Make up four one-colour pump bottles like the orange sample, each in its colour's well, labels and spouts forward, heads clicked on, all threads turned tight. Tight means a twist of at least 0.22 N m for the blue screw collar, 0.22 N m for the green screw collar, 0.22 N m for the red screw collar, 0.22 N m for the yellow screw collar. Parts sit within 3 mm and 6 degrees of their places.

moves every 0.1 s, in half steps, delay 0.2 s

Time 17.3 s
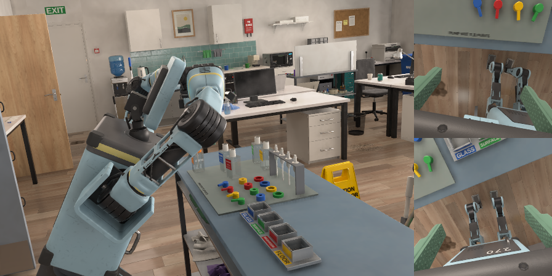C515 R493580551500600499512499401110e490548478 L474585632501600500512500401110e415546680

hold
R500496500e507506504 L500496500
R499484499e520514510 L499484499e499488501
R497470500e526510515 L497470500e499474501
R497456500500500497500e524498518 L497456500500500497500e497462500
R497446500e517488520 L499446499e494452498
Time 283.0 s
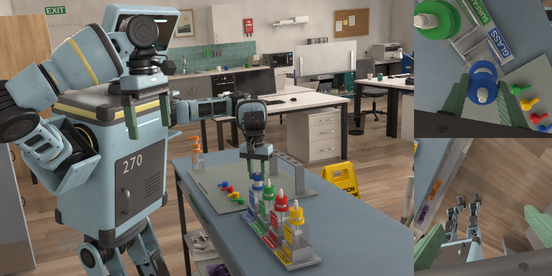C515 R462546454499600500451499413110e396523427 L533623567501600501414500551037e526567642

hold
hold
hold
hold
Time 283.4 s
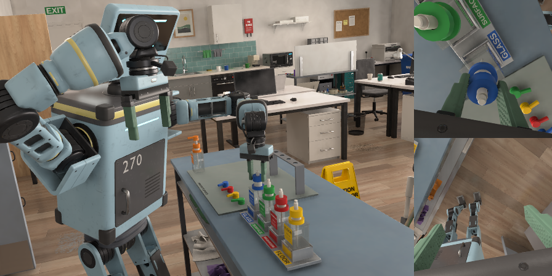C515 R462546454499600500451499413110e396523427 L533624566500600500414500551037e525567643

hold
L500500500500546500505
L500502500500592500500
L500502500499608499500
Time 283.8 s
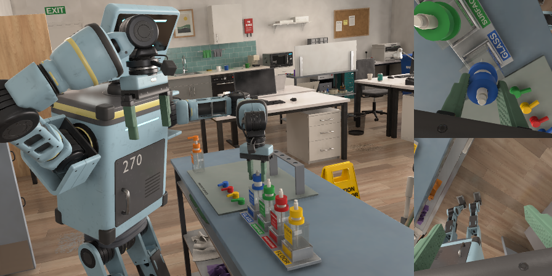C515 R462546454499600500451499413110e396523427 L533624567500600500417500555037e525567643

L501502499497610500500
L501500499497612500500e499494501
L501500499499610499500
L501500499497610497500
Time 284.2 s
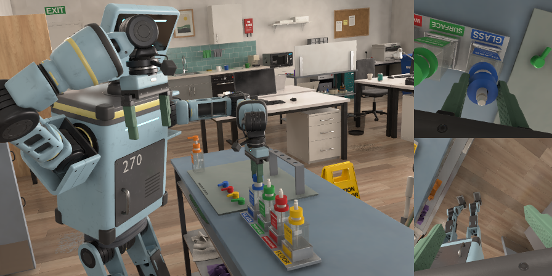C515 R461546454499600500451499413110e396523427 L533624567499600501483499598038e525567643

L500502497497610500500
L500502497497612500500
L499502499499612501500e501494501
L499502499499610501500
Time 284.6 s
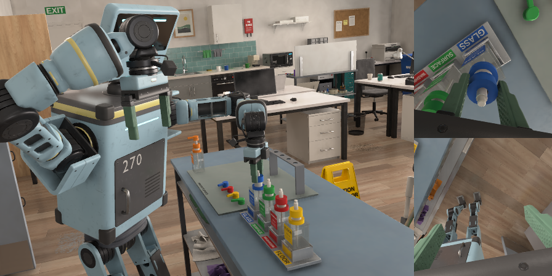C515 R462546454499600500451499413110e396523427 L533624567501600500561499579038e525567643

L500502500499610501500
L500502500499612501500
L500502500499610501500
L500502500500610500500e500496500
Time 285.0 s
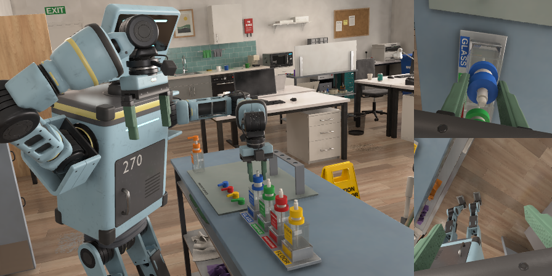C515 R462546454499600500451499413110e396523427 L533624567500600500600500507038e525566643

L501502499499610499500
L501502499499610499500
L501502499499610499500
L501502499499612499500e500496500
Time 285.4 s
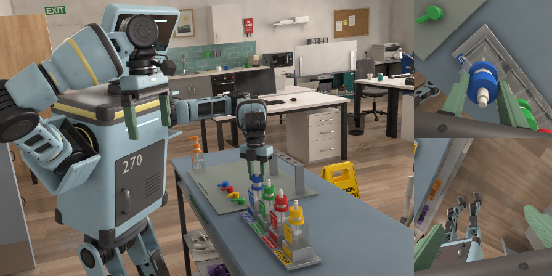C515 R461546454499600500451499413110e396523427 L533624567500600500573500431038e525566643

L501502499497612500500
L501502499497610500500
L501500499499610499500
L500500497499610499500e500494500
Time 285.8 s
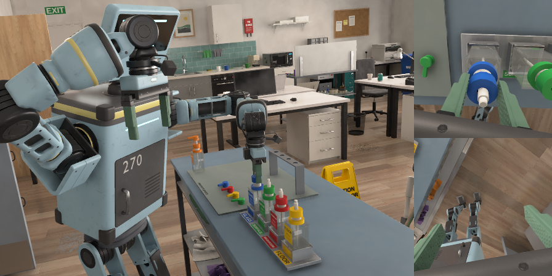C515 R462546454499600500451499413110e396523427 L533625567500600500498500400038e525566643

L500500497499610501500
L499500499499610501500
L500500500497604500500
L500500500497564500500
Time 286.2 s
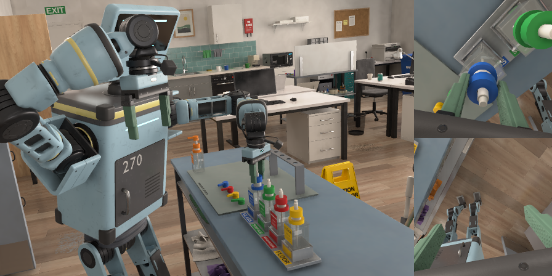C515 R462546454499600500451499413110e396523427 L533625566500600500425500434038e525566643

L500500500500522500500
hold
hold
hold
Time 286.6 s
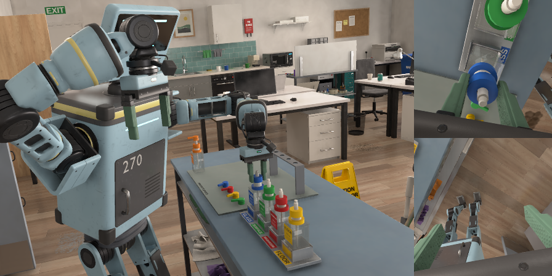C515 R462546454499600500451499413110e396523427 L533625567500600500405500468038e525566643

L500500500500452500510
L500500500500404500500e500496500
L500500500500386500500
L500500500500384500500
L500500500500384500500
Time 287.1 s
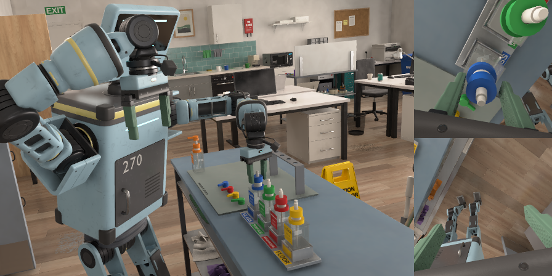C515 R462546454499600500451499413110e396523427 L533625567500600500422500437048e525566643

L500500500500386500500e500496500
L500500500500386500500
L500500500500386500500
L500500500501384501500
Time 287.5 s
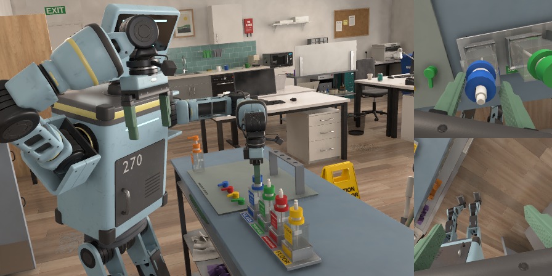C515 R462546454499600500451499413110e396523427 L533625567500600500509500400048e525566643

L500500500501384501500
L500500500500384500500e500496500
L500500500501386499500
L500500500501386499500
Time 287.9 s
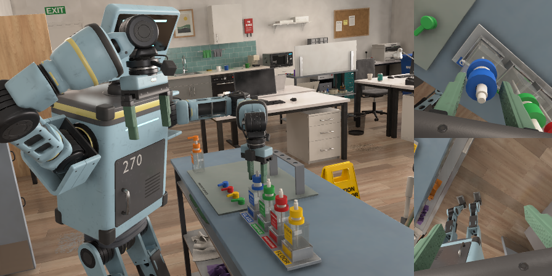C515 R462546454499600500451499413110e396523427 L533625566500600500575500434048e525567643

L500500500500384500500
L500500500500384500500e499498501
L500500500500386500500
L500500500501386499500
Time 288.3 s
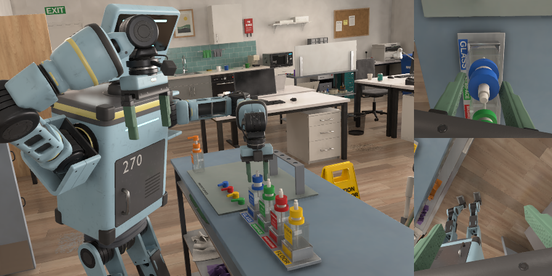C515 R462546454499600500451499413110e396523427 L533625566500600500599500515048e525567643

L500502500501384501500
L500500500500384500500e500498500
L500500500501384499500
L500500500501386499500
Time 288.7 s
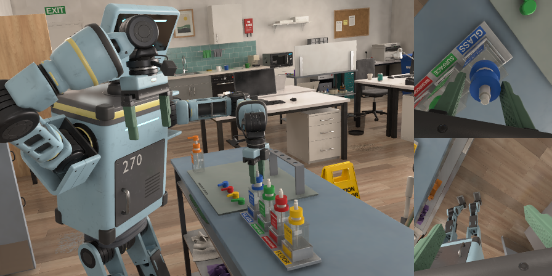C515 R462546454499600500451499413110e396523427 L533625566500600500553500585048e525567643

L500500500500386500500
L500500500500386500500e500498500
L500500500501384501500
L500500500501386501500
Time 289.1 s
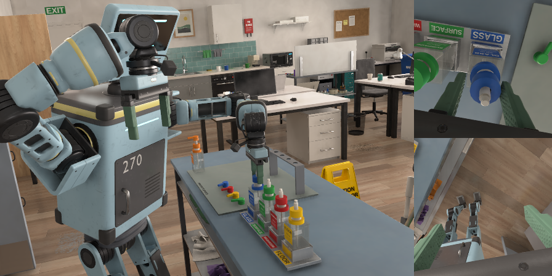C515 R462546454499600500451499413110e396523427 L533625566500600500469501595048e525568643

L499500501500394500500
L500500500500434500500
L500500500500476500500
hold
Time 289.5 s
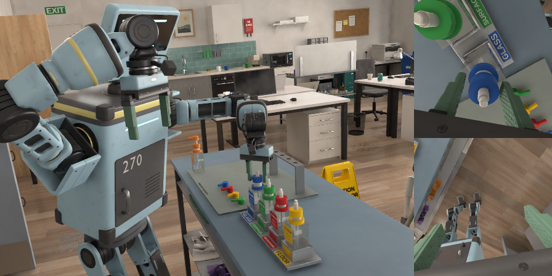C515 R462546454499600500451499413110e396523427 L533625567500600500408500540048e525568643

hold
hold
L500500500500518500485
L500500500500538500500
L500500500500570500500e500492500
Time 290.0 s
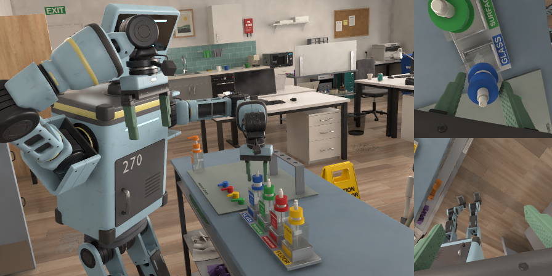C515 R462546454499600500451499413110e396523427 L533625567500600500405500530048e525568643

L500500500500598500500
L500500500500610500500
L500500500500610500495
L500500500497612500500e500496503
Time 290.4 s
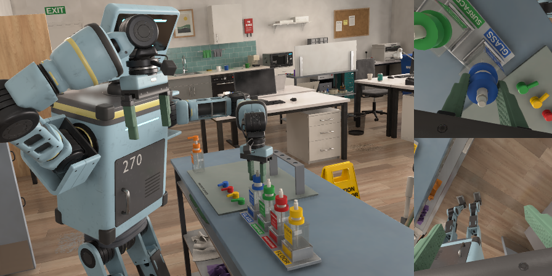C515 R461546454499600500451499413110e396523427 L533625567500600500431500572037e525567643

L501500499497612500500
L501500499497612500500
L501500499499612499500
L501500499497612500500e499496501
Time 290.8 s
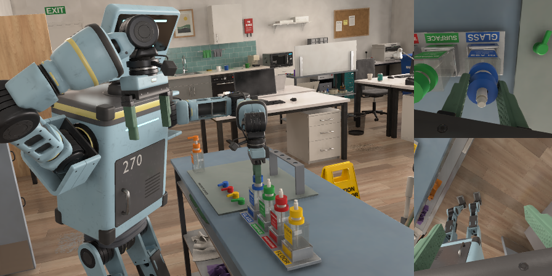C515 R462546454499600500451499413110e396523427 L533625567499600500508500600037e525567643

L501502499497612500500
L500502497497612500500
L499502499497612500500
L500502500499612501500e499494501
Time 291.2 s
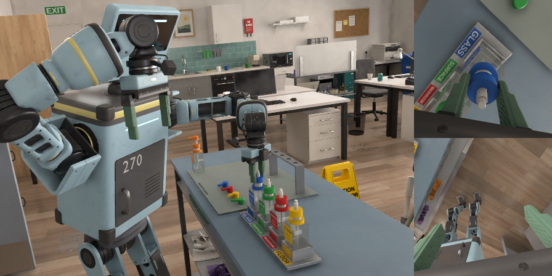C515 R461546454499600500451499413110e396523427 L533625567500600500580500561037e525567643

L500502500499612501500
L500502500499612501500
L500502500499614501500
L500502500500612500500
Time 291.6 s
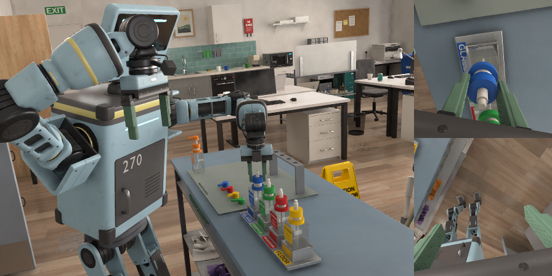C515 R462546454499600500451499413110e396523427 L533625567500600500598500481037e525566643

L499502499499612499500e500494500
L499502499499612499500
L500502500499612501500
L501502499499612501500
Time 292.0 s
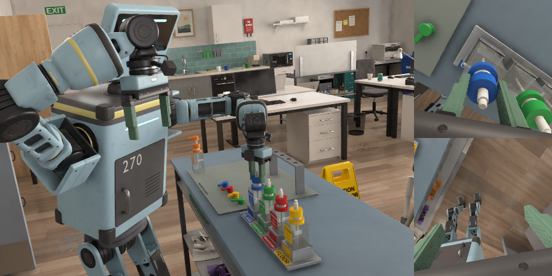C515 R462546454499600500451499413110e396523427 L533625567500600500550500414037e525566643

L501500499499612501500
L500500497497612500500e500494500
L499500499497612500500
L500500500497612500500
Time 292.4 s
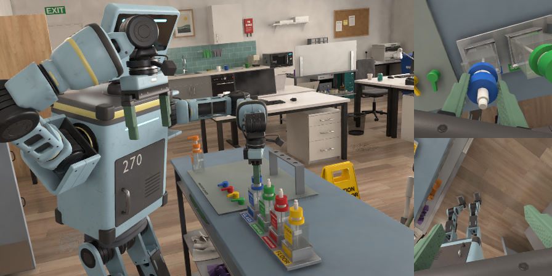C515 R462546454499600500451499413110e396523427 L533625567500600501469500405037e525567643

L500500500497604500500
L500500497497564500500
L500500497500522500500
L500500500500504500500
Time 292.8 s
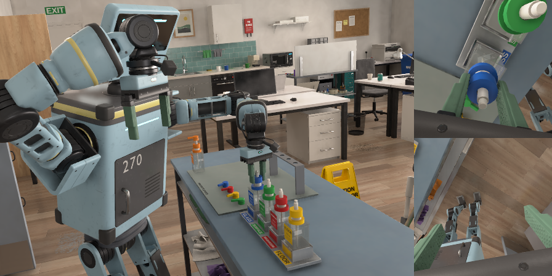C515 R462546454499600500451499413110e396523427 L533625567500600500409500458037e525566643

L500500500
hold
hold
L500500500500452500511e500494500
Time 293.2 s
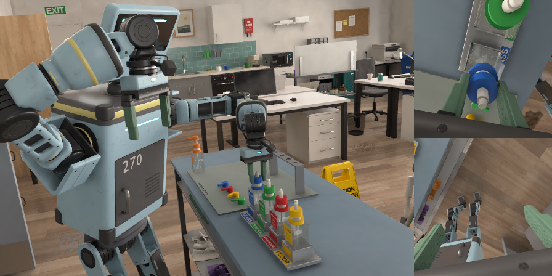C515 R462546454499600500451499413110e396523427 L533625567500600500405500468037e525566643

L500500500500404500500
L500500500500386500500
L499502501500384500500
L500500500500384500500e500498500
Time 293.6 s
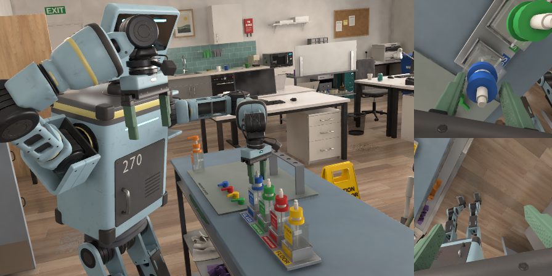C515 R461546454499600500451499413110e396523427 L533625567500600500429500429048e525566643

L500500500500384500500
L500498500500386500500
L500500500500386500500
L500500500500384500500e501498499
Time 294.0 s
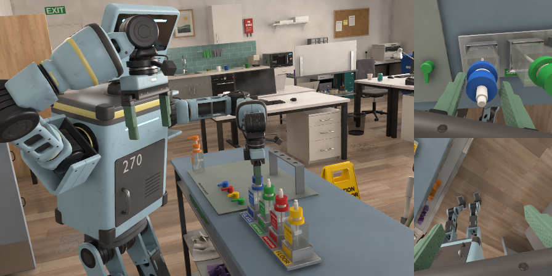C515 R462546454499600500451499413110e396523427 L533625567500600500509500400048e525566643

L500500500501384501500
L500500500501386501500
L500500500501386499500
L500500500501386499500e500498500
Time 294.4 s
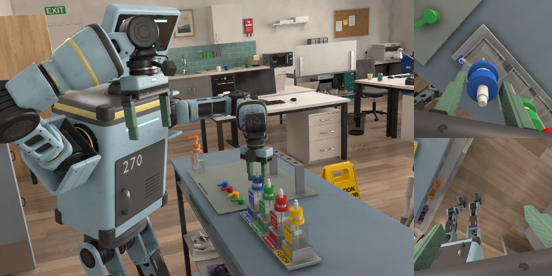C515 R462546454499600500451499413110e396523427 L533625567500600500582500443048e525566643

L500500500500384500500
L500500500500384500500
L500502500500386500500
L500500500501386499500e500498500
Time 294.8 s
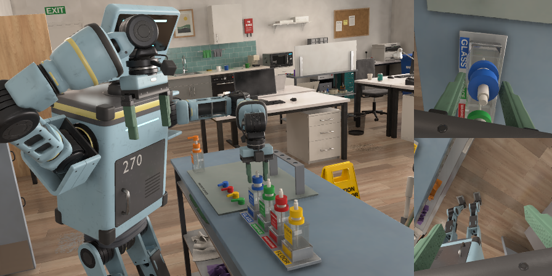C515 R461546454499600500451499413110e396523427 L533625567500600500597500525048e525567643

L500500500503384500500
L500500500500384500500
L500502500500386500500
L500500500500386500500e500498500
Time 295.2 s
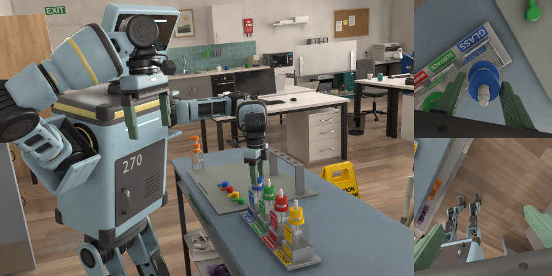C515 R461546454499600500451499413110e396523427 L533625567500600500543500590048e525567643

L500498500500386500500
L500498500500384500500
L500500500501384501500
L500502500501386501500e501498499
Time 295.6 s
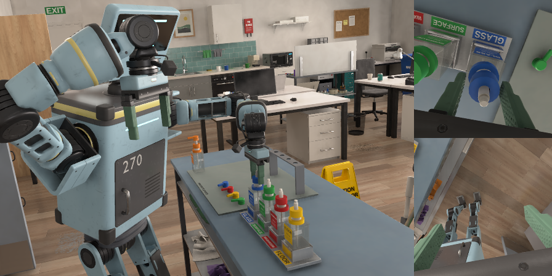C515 R462546454499600500451499413110e396523427 L533625567500600499459501591048e525567644

L500500500503394500500
L500500500501434499500
L500500500500476500500
hold
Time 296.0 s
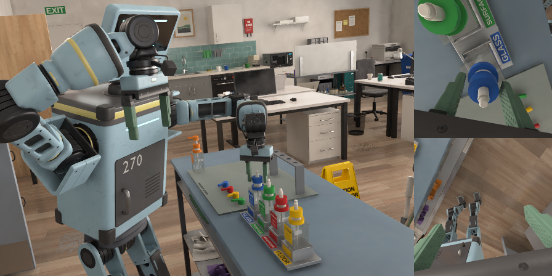C515 R462546454499600500451499413110e396523427 L533625567500600500406500534048e525568643

hold
hold
L500500500500518500485
L499500499500540500500
L499500499500570500500
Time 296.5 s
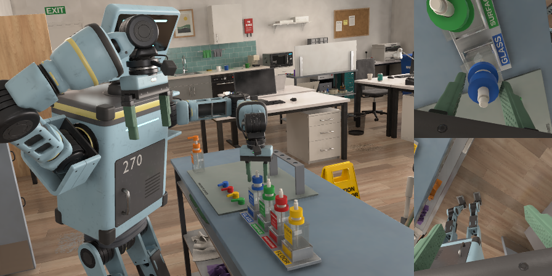C515 R462546454499600500451499413110e396523427 L533625567500600500405500530048e525568643

L500500500499596501500
L500500500497608500500e499494501
L500500500497612500494
L501500499499612499500
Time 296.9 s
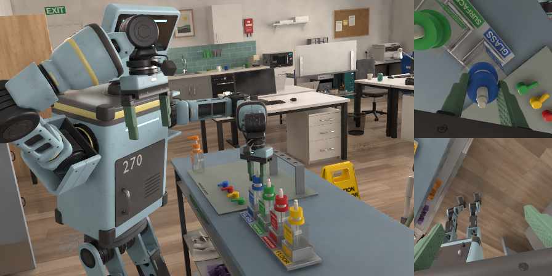C515 R462546454499600500451499413110e396523427 L533625567500600500431500572038e525568643

L500500497499612499500
L500500497497614500500e500496500
L501500499497612500500
L501500499497612500500
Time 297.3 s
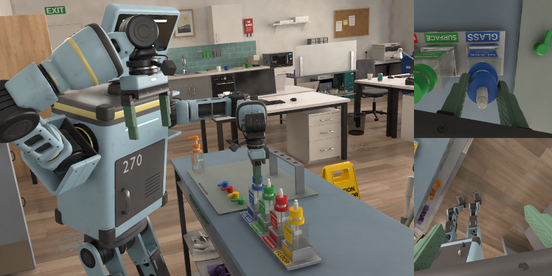C515 R462546454499600500451499413110e396523427 L533626567500600500508500600037e525568643

L499502499497612500500
L499502499499614501500e499494501
L500502500499612501500
L500502500499612501500
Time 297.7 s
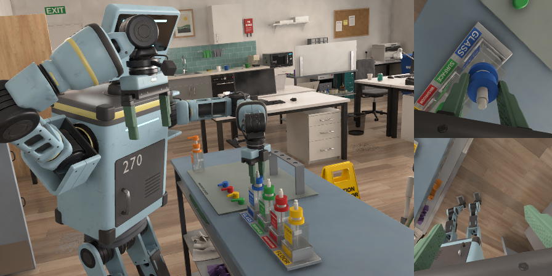C515 R462546454499600500451499413110e396523427 L533626567500600500580500560037e525568643

L499502499499612501500
L499502499499612501500
L499502499499612501500e500494500
L500502500499612501500
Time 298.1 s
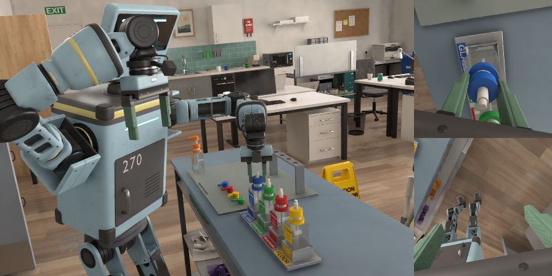C515 R462546454499600500451499413110e396523427 L533626567500600500598500480037e525567643

L500502500499612501500
L499502499499612501500
L499502499497614500500
L499502499497614500500e501494501
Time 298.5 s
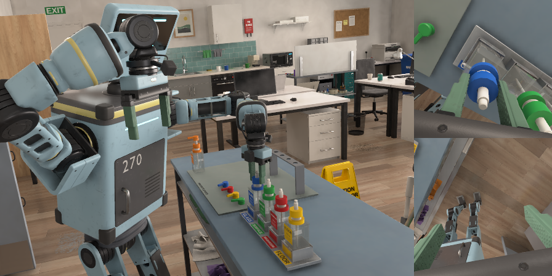C515 R462546454499600500451499413110e396523427 L533626567500600500551500414037e525566643

L501500499497612500500
L500500497499612501500
L500500497497612500500
L499500499497612500500
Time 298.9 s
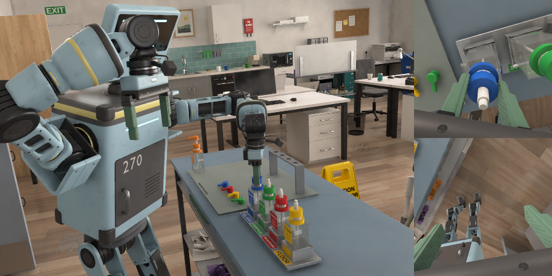C515 R462546454499600500451499413110e396523427 L533626567500600500459500409037e525566643

L500500500497604500500e499494501
L500500500499566501500
hold
L499500499500504500500
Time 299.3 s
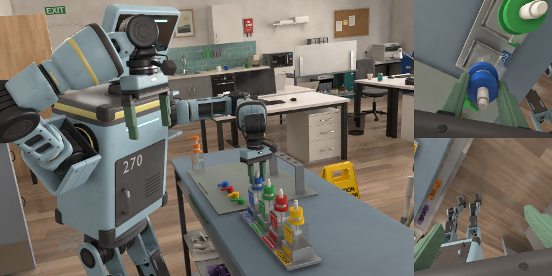C515 R462546454499600500451499413110e396523427 L533626567500600500409500458037e525566643

hold
hold
L500500500
hold
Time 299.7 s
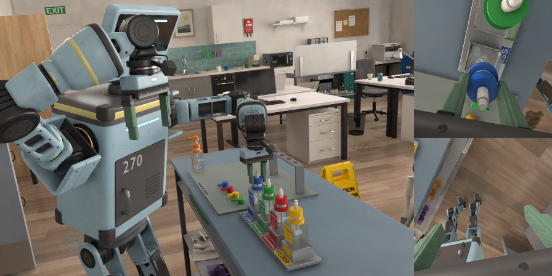C515 R462546454499600500451499413110e396523427 L533626567500600500405500468037e525566643

hold
L500500500500454500510
L500500500500410500500
L500500500500394500500
L500500500500394500500e499498501
L500500500500392500500
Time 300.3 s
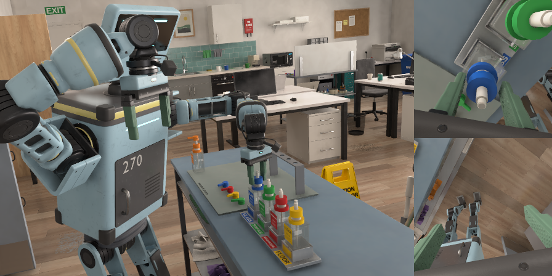C515 R462546454499600500451499413110e396523427 L533626567500600500427500432047e525566643

L500500500500392500500
L499502501501394501500
L500500500500394500500
L500500500500392500500e500496500
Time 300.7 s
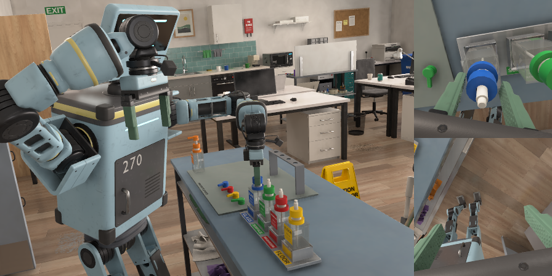C515 R462546454499600500451499413110e396523427 L533626567500600500499500400047e525566643

L500500500500392500500
L500498500501394499500
L500500500501394499500
L500500500500394500500
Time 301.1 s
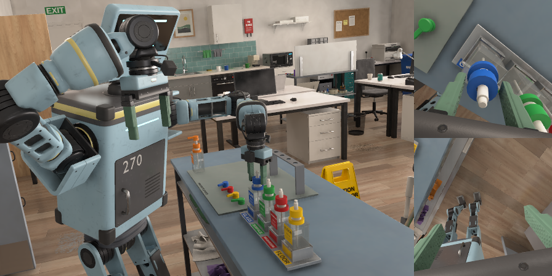C515 R462546454499600500451499413110e396523427 L533626567500600500572500430047e525567644

L500500500500394500500e500498500
L500500500500392500500
L499500499500392500500
L500502500501394501500
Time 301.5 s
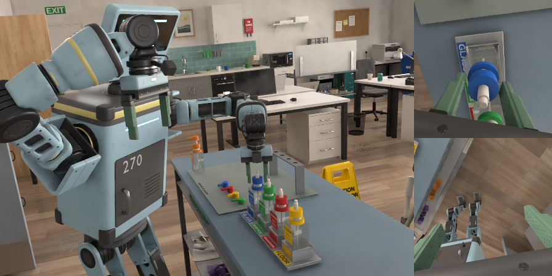C515 R462546454499600500451499413110e396523427 L533626567500600500600500503047e525567644

L500500500500394500500e500496497
L500500500500392500500
L500500500500402500500
L500502500501438501500
